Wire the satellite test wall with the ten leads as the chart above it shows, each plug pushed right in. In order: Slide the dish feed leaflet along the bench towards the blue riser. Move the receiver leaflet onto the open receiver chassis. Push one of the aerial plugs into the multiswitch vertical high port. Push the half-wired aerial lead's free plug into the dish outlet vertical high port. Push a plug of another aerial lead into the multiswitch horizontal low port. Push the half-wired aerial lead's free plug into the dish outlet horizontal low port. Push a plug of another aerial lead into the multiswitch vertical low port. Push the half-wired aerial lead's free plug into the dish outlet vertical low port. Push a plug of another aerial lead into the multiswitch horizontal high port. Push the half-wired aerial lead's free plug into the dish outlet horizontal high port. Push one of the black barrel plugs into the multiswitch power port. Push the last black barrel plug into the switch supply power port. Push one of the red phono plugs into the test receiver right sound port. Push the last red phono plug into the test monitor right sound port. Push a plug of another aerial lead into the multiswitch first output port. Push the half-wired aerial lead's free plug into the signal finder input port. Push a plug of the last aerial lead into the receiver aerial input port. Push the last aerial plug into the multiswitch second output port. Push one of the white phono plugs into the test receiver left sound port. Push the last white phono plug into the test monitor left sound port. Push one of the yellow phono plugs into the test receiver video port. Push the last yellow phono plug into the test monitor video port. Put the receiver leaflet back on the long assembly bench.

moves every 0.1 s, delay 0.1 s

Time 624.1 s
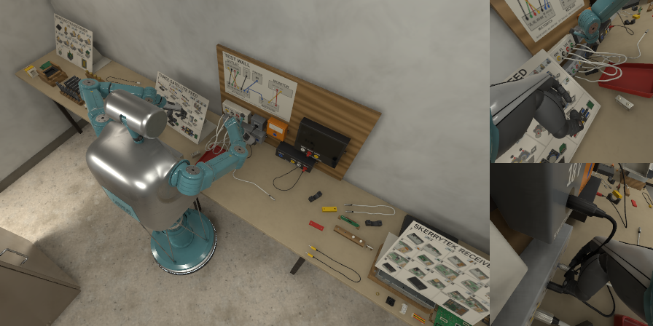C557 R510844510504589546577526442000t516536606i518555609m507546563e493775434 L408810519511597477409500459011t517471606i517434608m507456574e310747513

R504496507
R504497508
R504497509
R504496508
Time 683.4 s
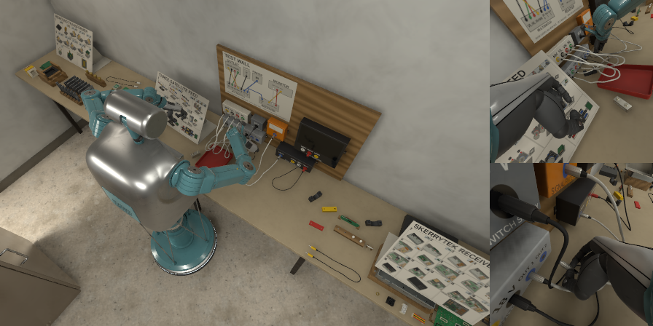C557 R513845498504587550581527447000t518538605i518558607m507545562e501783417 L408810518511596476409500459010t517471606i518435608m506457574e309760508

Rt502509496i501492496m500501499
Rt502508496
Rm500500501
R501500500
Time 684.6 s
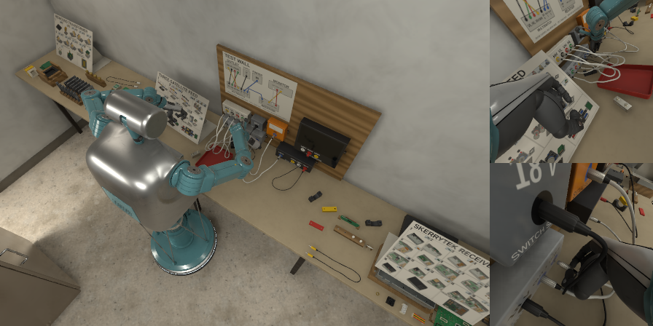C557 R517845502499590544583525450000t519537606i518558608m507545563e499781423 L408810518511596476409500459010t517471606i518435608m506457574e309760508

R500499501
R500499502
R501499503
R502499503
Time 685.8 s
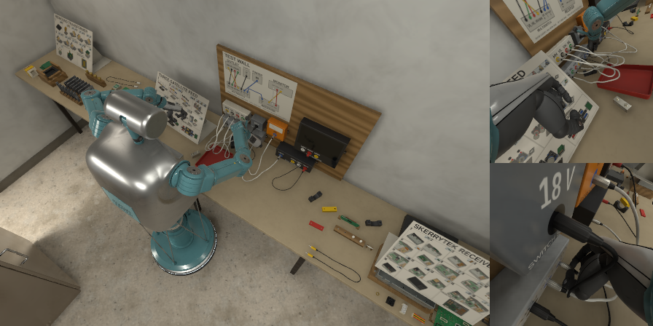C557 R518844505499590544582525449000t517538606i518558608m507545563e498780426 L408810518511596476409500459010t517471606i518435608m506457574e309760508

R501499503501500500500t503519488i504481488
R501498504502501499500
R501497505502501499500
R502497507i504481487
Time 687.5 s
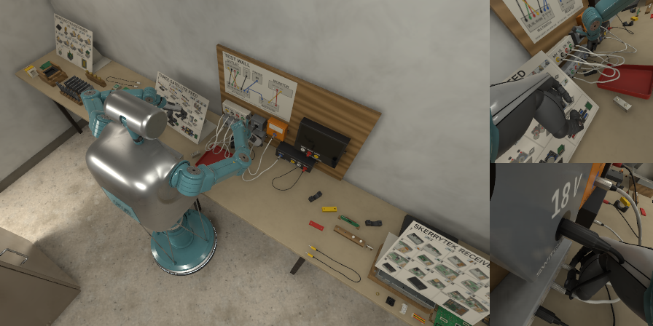C557 R519844506501589545582526448000t514539605i518558609m507545563e496779427 L408810518511596476409500459010t517471606i518435608m506457574e309760508

R500498507504501498500
R500497507
R501496508502500499500
R501495508
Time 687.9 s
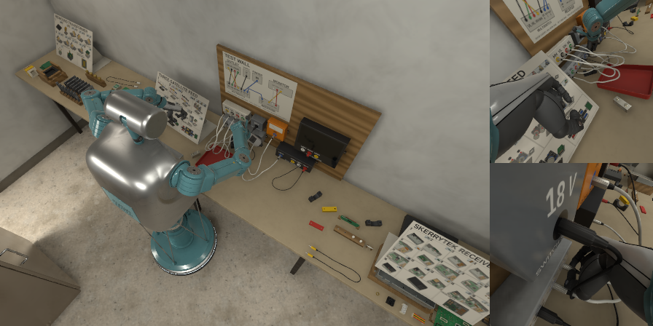C557 R519844507503588548581526447000t514539605i518559609m507545563e496780427 L408810518511596476409500459010t517471606i518435608m506457574e309760508

R501494507
R500495508
R500497508
R500499508
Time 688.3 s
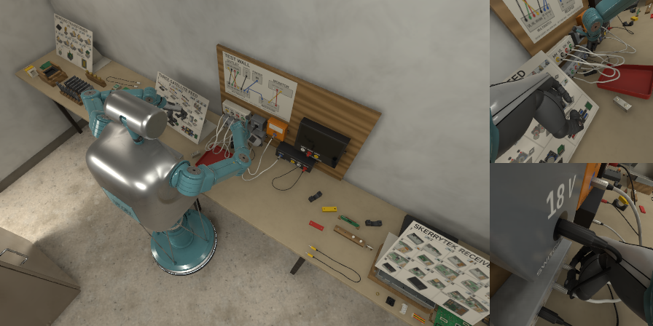C557 R519844507504588548581525447000t514539605i518559609m507545563e496780427 L408810518511596476409500459010t517471606i518435608m506457574e309760508

R501500507
hold
R502498506
hold
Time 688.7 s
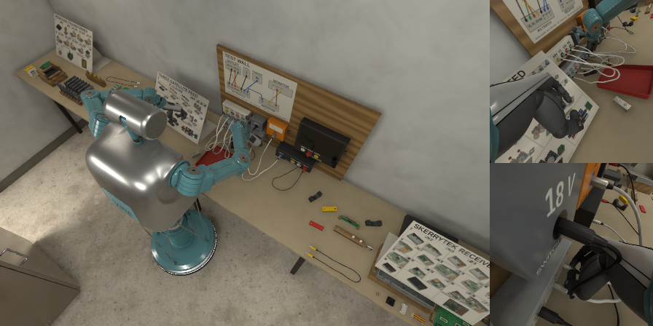C557 R519844507504587548581525447000t514539605i518559609m507545563e496780427 L408810518511596476409500459010t517471606i518435608m506457574e309760508

R501497507
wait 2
R500497506
R500498504
R499498501t505512493i503486491m500499502
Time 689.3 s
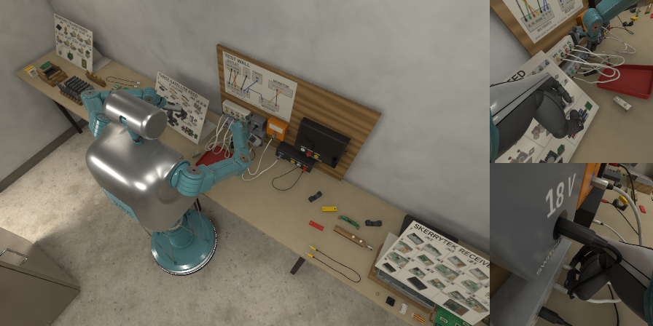C557 R519844507504587548581525447000t515539605i518559609m507545563e496780427 L408810518511596476409500459010t517471606i518435608m506457574e309760508

R499498499t504500499i501497496m500498507
R498499499t503492501i500506499m500500508
R498499499t502490502i499507499m500501507
R498497497t500489502i499507500m500500506
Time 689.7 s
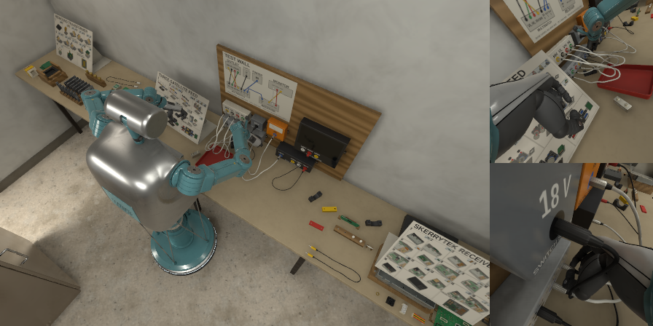C557 R519844507504587549581526448003t518535606i518561607m507544570e497781426 L408810518511596476409500459010t517471606i518435608m506457574e309760508

R498495494t500495500e508497495
R496490488500499500500t500499499i500501500m500500501
R492485482500498500500t500501499i500499500m499500500
R486481473499495500500t500501500
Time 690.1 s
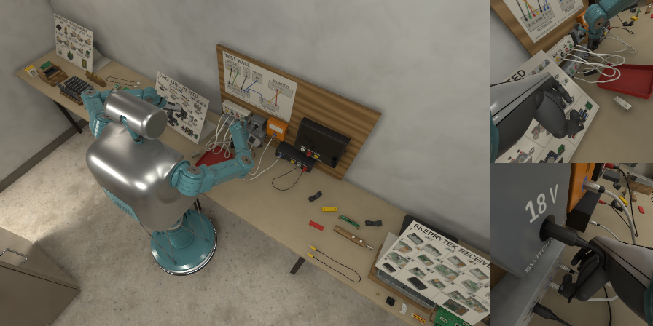C557 R517841504504587549582526448012t518528607i517566607m507544574e500780423 L408810518511596476409500459010t517471606i518435608m506457574e309760508

R480479465499492500500
R478479462499488500500
R478480463499484500500e522492463
R481482469498478499500e521486466
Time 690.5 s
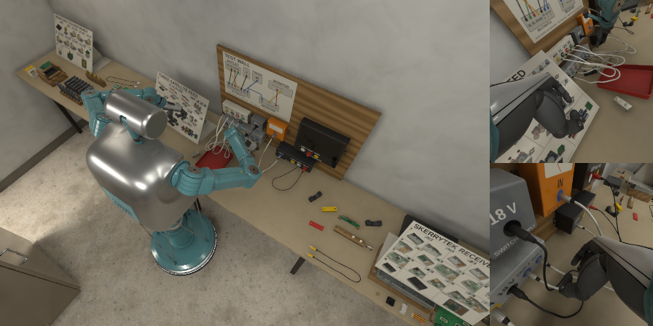C557 R508831488497587549589525461011t518529606i518565607m506544574e512779405 L408810518511596476409500459010t517471606i518435608m506457574e309760508

R486485476496472498500
R490487483496467497500
R493488487496464496500
R493488488497463496500
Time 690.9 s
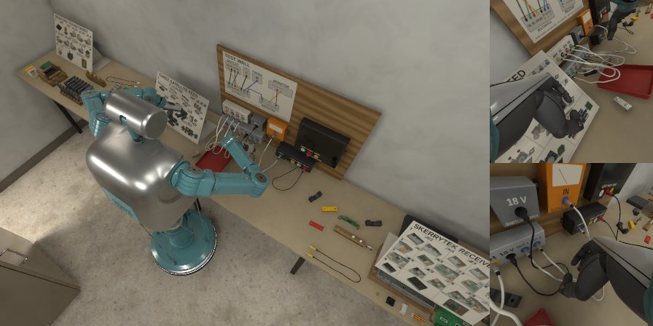C557 R503826479484589542598521494011t518529606i518565607m506544574e517774395 L408810518511596476409500459010t517471606i518435608m506457574e309760508

R493488488497463496500e512477473
R494487489498463495500e511476474
R494488489499463494500e508478475
R493488489500463494500
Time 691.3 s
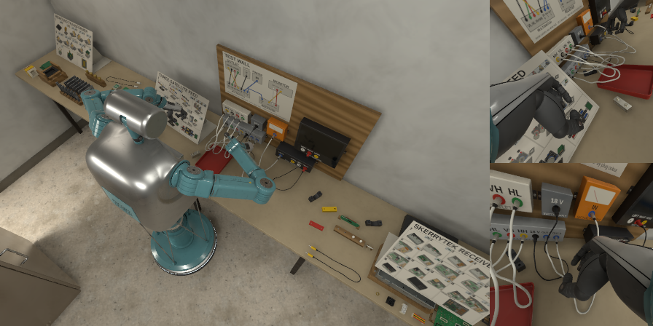C557 R499820473471593523584513552011t518529606i518565607m506544574e523762381 L408810518511596476409500459010t517471606i518435608m506457574e309760508

R492488489501463495500
R493488489502463495500
R493488489502464495500
R493489489503465496500
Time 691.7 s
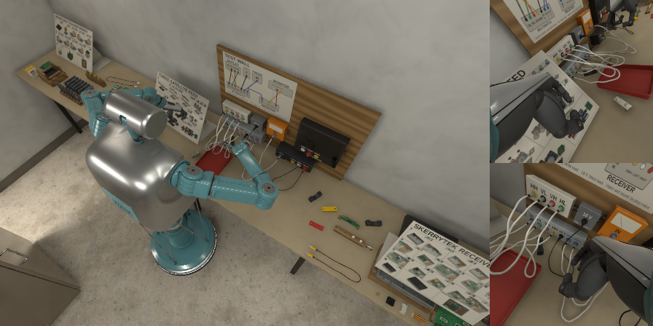C557 R496816468470595510551507586011t518529606i518565607m506544574e524757374 L408810518511596476409500459010t517471606i518435608m506457574e309760508

R493490490503468497500
R495492492503476497500
R497495495502484498500
R499498498501491500500
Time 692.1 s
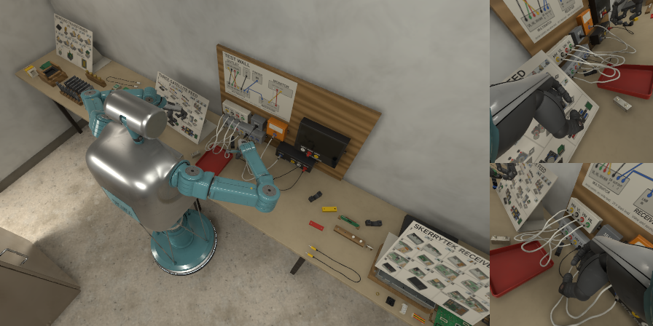C557 R493811463474596502509501600011t518529606i518565607m506544574e524752370 L408810518511596476409500459010t517471606i518435608m506457574e309760508

R499499500500497500500
R500500500
hold
hold
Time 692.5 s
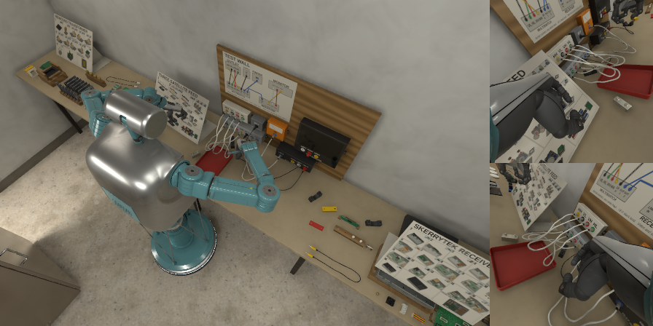C557 R493811463474597500501500600011t518529606i518565607m506544574e525752370 L408810518511596476409500459010t517471606i518435608m506457574e309760508

B500504500
B500512500
B500521500
B500529500
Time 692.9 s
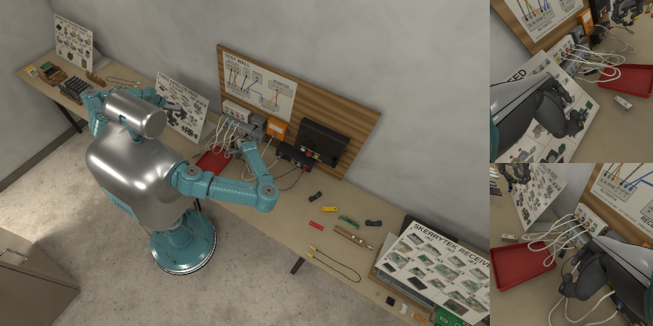C557 R490811464474597500502500600011t518529606i518565607m506544574e520752372 L406810520511596476409500459010t517471606i518435608m506457574e305760511

B500537500
B500544500
B500550500
B500555500
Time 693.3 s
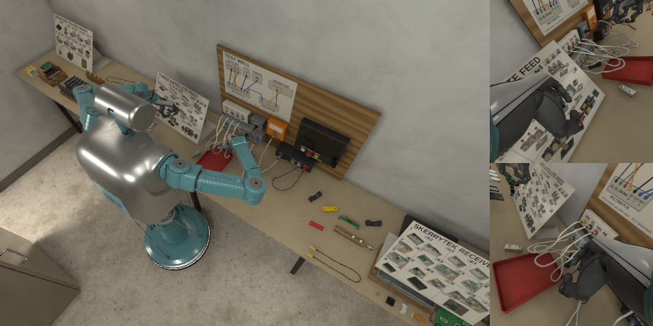C557 R478811472474597500502500600011t518529606i518565607m506544574e509752379 L393810528511596476409500459010t517471606i518435608m506457574e294760518

B500559500
B500563499
B500566499
B500568500
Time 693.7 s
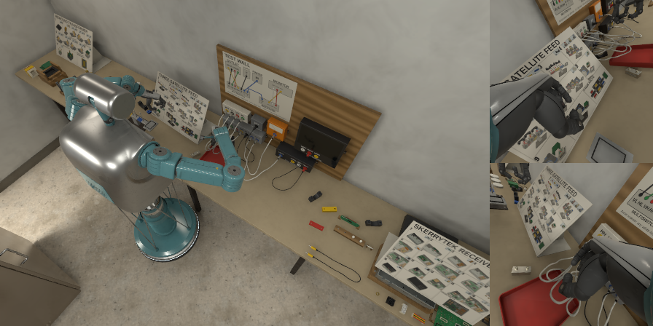C557 R456811487474597500502500600011t518529606i518565607m506544574e487752394 L371810543511596476409500459010t517471606i518435608m506457574e272760532

B500568500
B500567500
B500565500
B501563500
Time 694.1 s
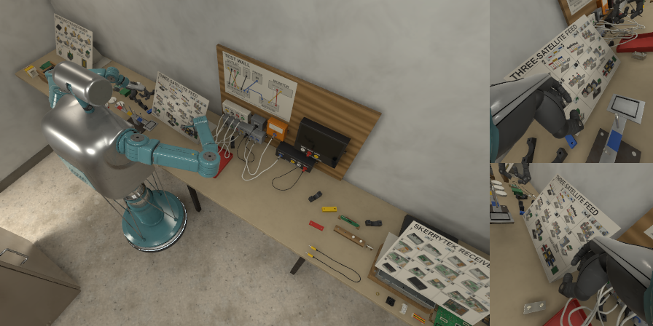C557 R430811504474597500502500600011t518529606i518565607m506544574e462752411 L345810560511596476409500459010t517471606i518435608m506457574e246760549

B501559500
B500555500
B500549500
R500500499 B500542500
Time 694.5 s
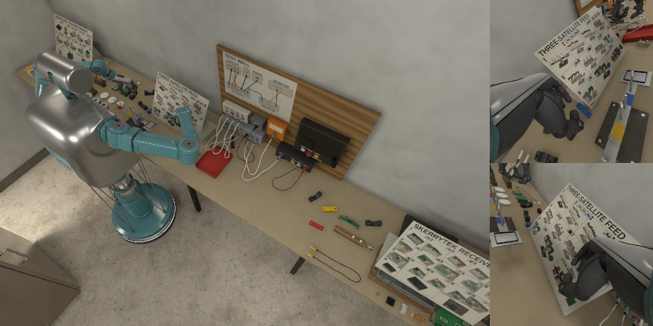C557 R407811519474597500502500600011t518529606i518565607m506544574e439752426 L323810575511596476409500459010t517471606i518435608m506457574e224760564

B500535500
B500528499
B500520499
B500512500
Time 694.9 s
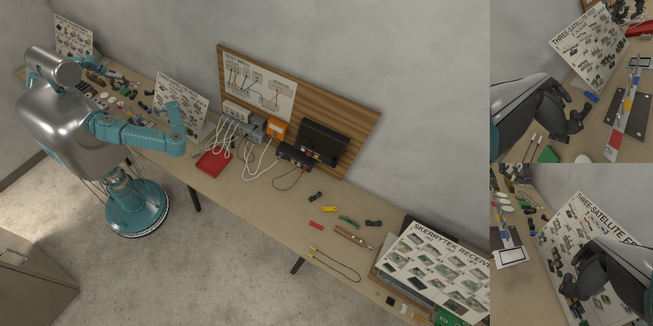C557 R394811528474597500502500600011t518529606i518565607m506544574e425752435 L309810584511596476409500459010t517471606i518435608m506457574e210760573

hold
hold
L499504509499496500500 B500500500
L497509521498491499500
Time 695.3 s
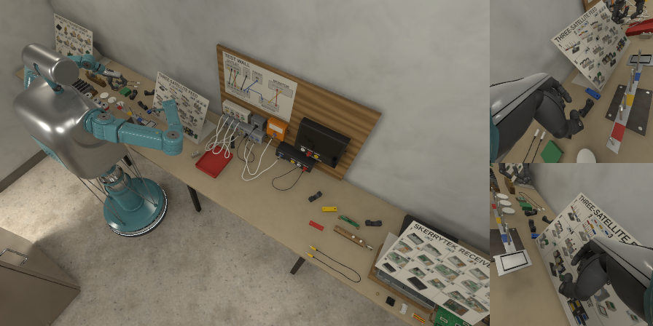C557 R392811529474597500502500600011t518529606i518565607m506544574e423752436 L307810586511596476409500459010t517471606i518435608m506457574e208760575

L493517537497484498500
L492523549497479498500
L492526557497475497500
L491527560496474497500
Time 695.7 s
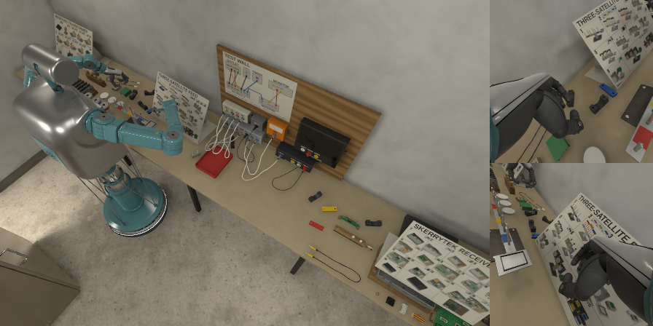C557 R391811529474597500502500600011t518529606i518565607m506544574e423752436 L304818603520595475422500437010t517471606i518435608m506457574e209763575

L490528562497473496500
L490528562498472496500
L491528562498472495500
L491529560498473495500
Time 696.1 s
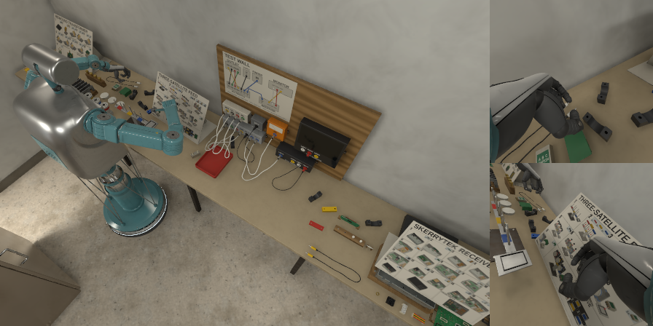C557 R391811530474597500502500600011t518529606i518565607m506544574e423752436 L301830630534592481453499412010t517471606i518435608m506457574e216770576

L492530553499477496500
L493529542500481497500
L496523527501487498500
L498517514501493499500
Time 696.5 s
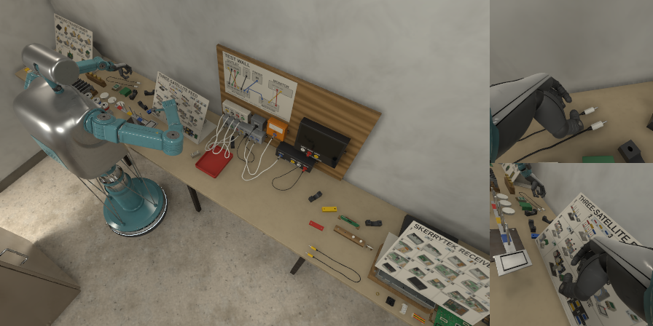C557 R391811530474597500502500600011t518529606i518565607m506544574e423752436 L298840649544589490480499402010t517471606i518435608m506457574e226776577

L500509506
hold
hold
hold
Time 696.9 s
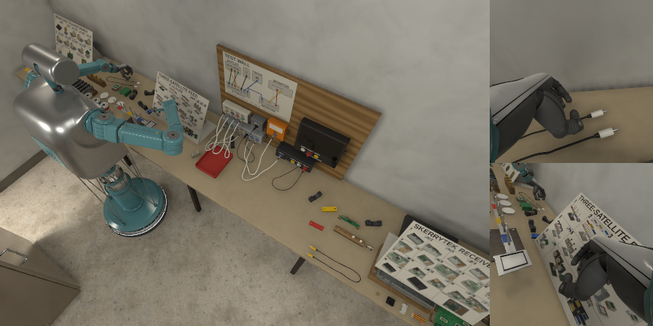C557 R391811530474597500502500600011t518529606i518565607m506544574e423752436 L297845653545589493486500401010t517471606i518435608m506457574e231779577

L506505498500502500500
L512510496500505500500
L518514494501508500500
L522517492501509501500
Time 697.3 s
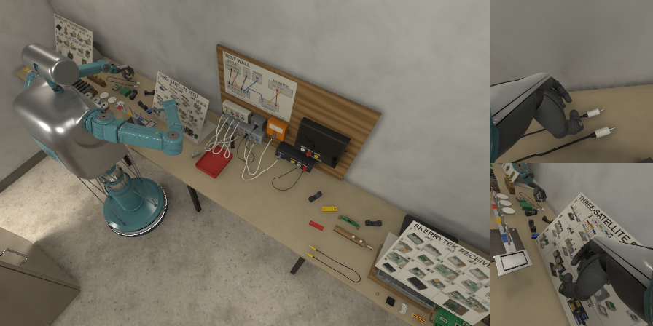C557 R391811530474597500502500600011t518529606i518565607m506544574e423752436 L300847652545589491482500402010t517471606i518435608m506457574e233780577

L518519494500507501500
L511517497500504500500
L505512503
L503509506t500498500i500503500
